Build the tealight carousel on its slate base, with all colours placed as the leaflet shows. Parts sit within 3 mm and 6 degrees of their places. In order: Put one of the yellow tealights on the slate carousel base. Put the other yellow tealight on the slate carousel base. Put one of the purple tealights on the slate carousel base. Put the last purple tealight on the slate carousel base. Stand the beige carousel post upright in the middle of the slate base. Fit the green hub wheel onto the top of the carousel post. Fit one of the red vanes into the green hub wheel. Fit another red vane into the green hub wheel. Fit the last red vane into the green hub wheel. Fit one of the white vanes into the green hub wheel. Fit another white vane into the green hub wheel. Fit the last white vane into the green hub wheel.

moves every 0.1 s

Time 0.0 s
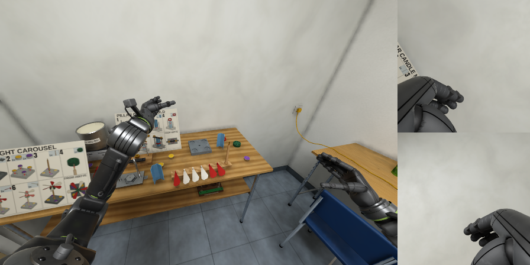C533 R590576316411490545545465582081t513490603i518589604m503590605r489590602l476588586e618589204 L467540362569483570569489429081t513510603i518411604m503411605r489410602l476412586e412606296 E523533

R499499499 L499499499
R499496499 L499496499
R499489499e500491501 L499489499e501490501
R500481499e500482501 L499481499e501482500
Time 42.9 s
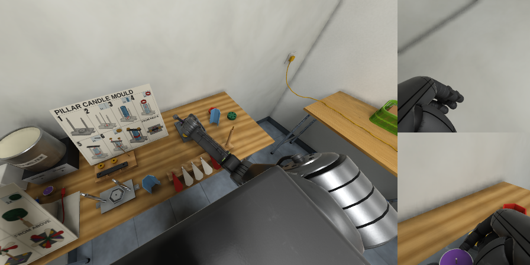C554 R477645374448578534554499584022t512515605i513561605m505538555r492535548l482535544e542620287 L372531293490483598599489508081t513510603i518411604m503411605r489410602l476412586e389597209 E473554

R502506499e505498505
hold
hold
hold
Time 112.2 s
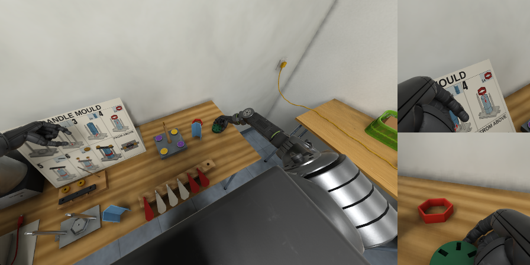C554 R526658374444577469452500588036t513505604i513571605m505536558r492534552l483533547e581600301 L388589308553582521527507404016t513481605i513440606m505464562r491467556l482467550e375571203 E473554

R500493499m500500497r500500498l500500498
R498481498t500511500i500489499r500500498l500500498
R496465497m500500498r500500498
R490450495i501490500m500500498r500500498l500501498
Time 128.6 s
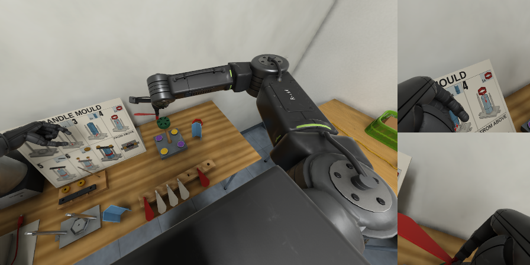C554 R454598346478597494481502598000t513534605i513547606m505537556r492533550l482533545e545551335 L388589308554582521527507404016t513481605i513440606m505464562r491467556l482467550e376571203 E473554

hold
R501502499502501501500
R501504498504502502500e498500500
R502509498506503504500e498498500
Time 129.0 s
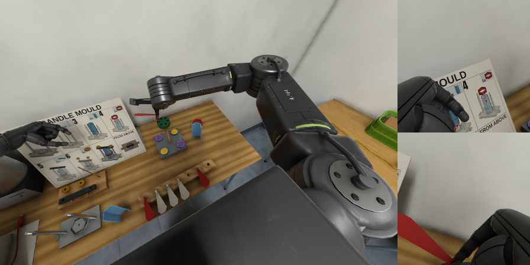C554 R454599346477597497482499598000t513534605i513547606m505537556r492533550l482533545e545551334 L388589308554582521527507404016t513481605i513440606m505464562r491467556l482467550e376571203 E473554

R502511498507503504500e498497500
R502510498506503504500e497497500
R501507498e497495501
R501505499e498494500
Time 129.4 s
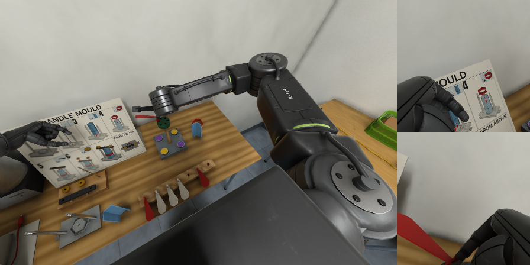C554 R454602346473596504485492599000t513534605i513547606m505537556r492533550l482533545e544550335 L388589308553582521527507404016t513481605i513440606m505464562r491467556l482467550e376571203 E473554

R501504500e497493500
R502503501e498494500
R503503501e499494500
R503503501e500492500
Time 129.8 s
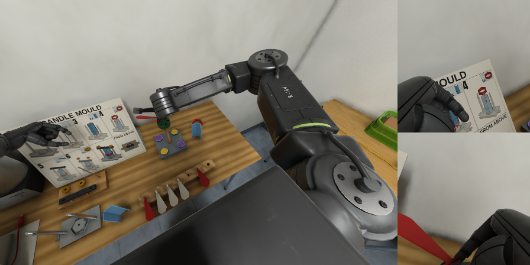C554 R454604346473596504485492599000t513534605i513547606m505537556r492533550l482533545e543548335 L388589308554582521527507404016t513481605i513440606m505464562r491467556l482467550e376571203 E473554

R503502501e499491500
R503502501e499491500
R502501500500500498500e497490500
R500501499501500493500t501507498i502491497m500500499r500501499l500501500e483482498
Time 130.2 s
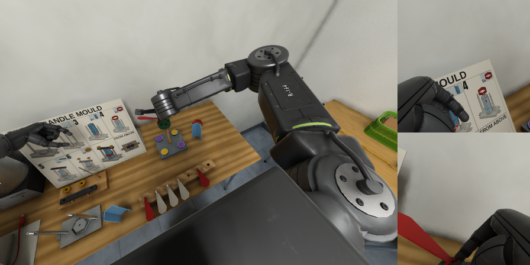C554 R455606347474596504485492599000t513534605i513547606m505537556r492533550l482533545e543546334 L388590308553582521527507404016t513481605i513440606m505464562r491467556l482467550e376571203 E473554

R496500498503500487500e470475496
R493499497504500482500e459470493
R491499497504500480500e457472491
R494499497503500485500e467480492
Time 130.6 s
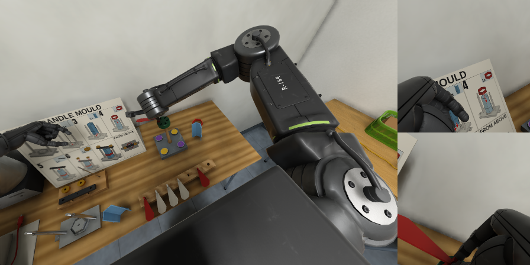C554 R453605346492599507484491598000t513533605i514546606m505537555r492534549l482534545e532536333 L388589308553582521527507404016t513481605i513440606m505464562r491467556l482467550e376571203 E473554

hold
hold
hold
R502499500
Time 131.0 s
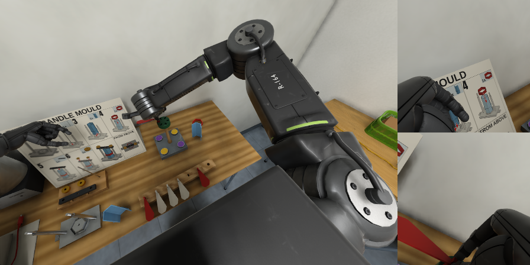C554 R453605346497600508483491598000t513533605i514546606m505537555r492534549l482534545e528533331 L388589308553582521527507404016t513481605i513440606m505464562r491467556l482467550e376571203 E473554

hold
hold
hold
R501500500
